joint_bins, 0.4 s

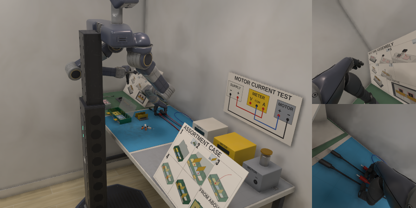R joints -28 44 -80 52 7 -68 96, 401 175 -3, 0 0 -100, 100 5 0, 8, tips 18 31 106, 18 64 108, 7 43 75, -10 40 66, -21 39 59. L joints -5 -54 17 131 -68 -48 99, 256 442 230, 39 51 -76, -35 -69 -64, 96, tips 15 12 123, 21 -106 124, 4 -106 125, -13 -107 122, -28 -104 102. Torso joints 699. Base. Camera -425 -1477 811, 40 84 -36, 91 -42 4

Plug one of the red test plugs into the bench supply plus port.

128 128 128 128 128 128 128 8 128 130 127 129 122 128 128 128 128 128 128 128 128 128 128 128 128 128 128 128 128 128 255 128 128 128 128 128 128 128 128 128 128 128 128 128 128 128 128 128 128 128
